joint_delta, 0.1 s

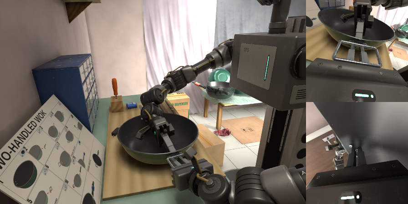R joints 67 -2 -76 55 -41 28 -36, 557 208 75, -17 93 -31, -12 -33 -93, 7. L joints 75 59 -108 90 3 44 -116, 552 240 66, 17 -95 -24, -98 -18 0, 14. Torso joints 599. Base. Camera 701 727 475, -15 -92 -36, -98 18 -5

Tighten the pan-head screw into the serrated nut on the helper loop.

R501498498496501500498493 L448492532472555537516508 B500500500
